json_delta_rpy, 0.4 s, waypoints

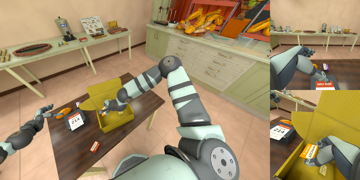R 472 29 147, -2 46 -89, 100 -1 -2, 31, tips 13 9 105, 13 67 105, 5 38 55, -9 35 48. L 565 292 198, 50 -62 -60, -82 -57 -10, 81, tips 13 10 103, 18 -89 104, 3 -89 105, -11 -90 102. Base. Head -24 49. Camera 126 -30 687, 60 -27 -75, -41 -91 0

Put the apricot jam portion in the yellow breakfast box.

{"right": {"position": {"x": 13.7, "y": 19.0, "z": -80.1}, "rotation": {"roll": 0.4, "pitch": -1.3, "yaw": 0.5}, "grip": 0.20, "thumb": {"thumb_x": 0.5, "thumb_y": 6.8, "thumb_z": -0.1}, "index": {"index_x": 0.3, "index_y": -6.1, "index_z": -0.6}, "middle": {"middle_x": 0.0, "middle_y": 0.0, "middle_z": -0.1}, "ring": {"ring_x": 0.0, "ring_y": 0.0, "ring_z": -0.1}}, "left": {"position": {"x": 0.1, "y": -0.3, "z": 0.2}, "rotation": {"roll": 0.1, "pitch": 0.0, "yaw": 0.0}}, "base": {"forward": 0.0, "left": -0.1, "turn_left": 0.0}}
